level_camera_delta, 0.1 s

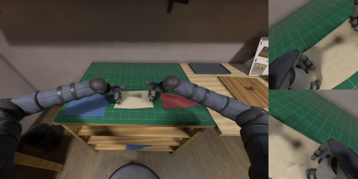R 103 487 408, -22 97 -13, -9 12 99, 14, tips 15 26 124, 15 67 125, 6 44 74, -10 41 66, -21 39 59. L -95 488 385, 19 97 -14, -14 -12 -98, 15, tips 15 -26 124, 15 -68 125, 6 -44 74, -10 -40 66, -21 -39 59. Base. Head 0 45. Camera 1305, 0 71 71, 100 0 0

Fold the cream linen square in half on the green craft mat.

R500501493500500500500t500500500i499499500m500500500r500500500l500500500 L499501495500500500499t501501500i500501500m500500500r500500500l500500500 B500500500 E501500
